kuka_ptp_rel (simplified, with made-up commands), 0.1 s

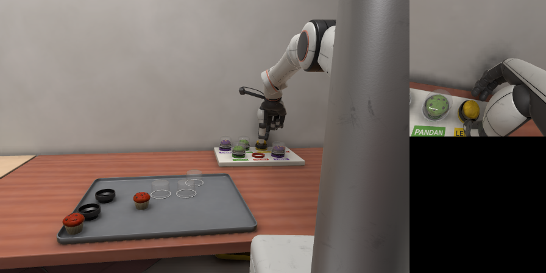R joints -2 64 42 -24 40 18, 954 31 871, 7 8 -99, 96 -28 5, 54, tips 21 29 176, 34 104 178, 9 104 178, -14 57 93, -31 56 81. Torso joints 491. Base. Camera -215 249 1143, 97 2 -22, 3 -100 0

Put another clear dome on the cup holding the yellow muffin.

PTP_REL {A1 -0.37, A2 -2.48, A3 2.32, A4 -0.14, A5 0.27, A6 0.04}
